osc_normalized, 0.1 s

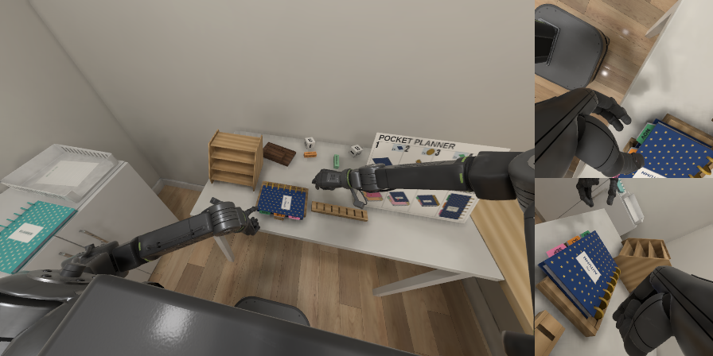R 553 -93 919, 34 15 -93, 1 99 16, 0, tips 18 37 67, 14 40 105, 5 36 63, -8 34 55, -19 32 50. L 408 119 893, 83 -33 -44, 45 -7 89, 37, tips 12 -15 105, 20 -64 105, 5 -65 105, -8 -34 55, -18 -34 49. Base. Camera 128 15 1466, 61 13 -78, 20 -98 0

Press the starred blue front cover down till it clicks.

[-0.044, -0.040, 0.064, -0.005, 0.008, 0.012, 1.00, 0.000, 0.000, 0.000, 0.000, 0.000, 0.000, 0.000, 0.000, 0.000, 0.000, 0.000, 0.000, 0.000, 0.000, 0.000, 0.009, 0.092, -0.007, 0.037, 0.037, -0.008, 0.00, 0.000, 0.000, 0.000, 0.000, 0.000, 0.000, 0.000, 0.000, 0.000, 0.000, 0.000, 0.000, 0.000, 0.000, 0.000, 0.000, 0.000, 0.000]
